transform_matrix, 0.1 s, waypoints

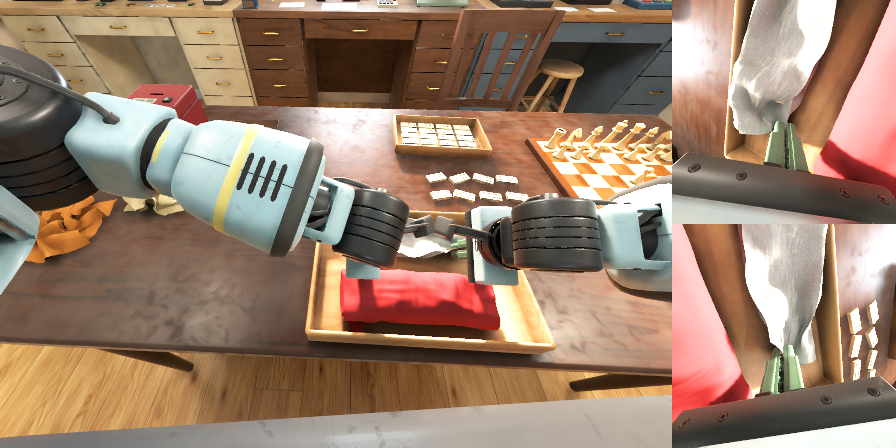R 461 -246 25, 47 -3 -88, 88 -8 47, 3. L 480 -60 25, 47 -5 -88, -88 9 -47, 2. Base. Head -3 52. Camera 224 -4 425, 61 -3 -79, -5 -100 0
right matrix: 0.090 0.879 0.468 0.461 0.996 -0.085 -0.033 -0.246 0.011 0.469 -0.883 0.025; gripper: 0.003
left matrix: -0.099 -0.878 0.468 0.480 -0.995 0.085 -0.051 -0.060 0.005 -0.471 -0.882 0.025; gripper: 0.002
base: 0.000 0.000 0.000
head: -0.052 0.908

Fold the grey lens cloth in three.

right matrix: 0.092 0.872 0.480 0.457 0.996 -0.085 -0.036 -0.246 0.010 0.481 -0.876 0.024; gripper: 0.000
left matrix: -0.100 -0.871 0.480 0.476 -0.995 0.088 -0.048 -0.060 0.000 -0.483 -0.876 0.022
